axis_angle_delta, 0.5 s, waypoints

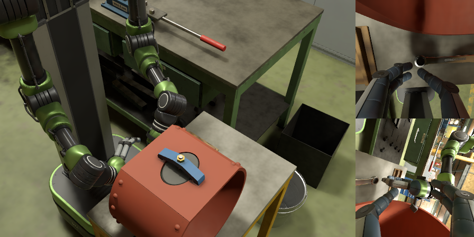R 373 -105 162, -19 95 -24, -40 15 91, 67, tips 0 -42 146, 12 41 147, -12 41 147. L 400 -16 50, 12 -1 -99, -16 -99 -1, 10, tips 0 14 145, 12 -13 146, -12 -13 147. Base. Camera 980 -627 1169, -44 52 -73, 76 65 1

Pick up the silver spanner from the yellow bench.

right position: -0.6 -0.1 -3.6; rotation: -0.76 -0.52 0.40 39.2; gripper: 6.6; thumb: 0.0 0.0 0.0; index: 0.0 0.0 0.0; middle: 0.0 0.0 0.0
left position: 0.1 -0.1 0.0; rotation: -0.41 -0.91 0.07 0.1; gripper: 1.0; thumb: 0.0 0.0 0.0; index: 0.0 0.0 0.0; middle: 0.0 0.0 0.0
